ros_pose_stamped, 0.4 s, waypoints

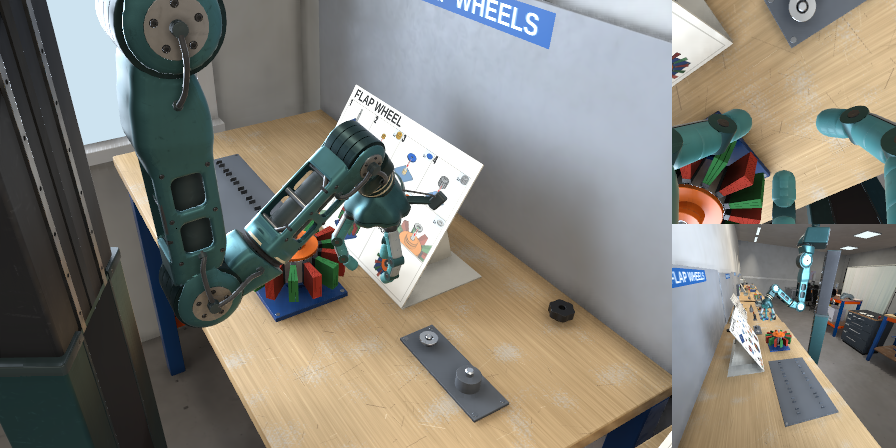R 317 166 157, 0 0 -100, -55 -84 0, 53, tips 0 -35 152, 30 17 152, -30 17 152. Base. Camera 244 -615 765, 1 83 -56, 100 -1 0
pose: {position: {x: 0.3171, y: 0.1659, z: 0.1566}, orientation: {x: 0.958, y: -0.285, z: 0.001, w: 0.001}}
gripper: {position: 0.0529}
thumb: {thumb_x: 0.0000, thumb_y: -0.0347, thumb_z: 0.1523}
index: {index_x: 0.0302, index_y: 0.0174, index_z: 0.1523}
middle: {middle_x: -0.0300, middle_y: 0.0173, middle_z: 0.1520}
base: {forward: 0.0000, left: 0.0000, turn_left: 0.000}

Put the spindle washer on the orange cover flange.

pose: {position: {x: 0.4133, y: 0.1383, z: 0.0490}, orientation: {x: 0.925, y: -0.380, z: -0.001, w: 0.001}}
thumb: {thumb_x: 0.0000, thumb_y: -0.0340, thumb_z: 0.1523}
index: {index_x: 0.0308, index_y: 0.0175, index_z: 0.1522}
middle: {middle_x: -0.0302, middle_y: 0.0171, middle_z: 0.1519}
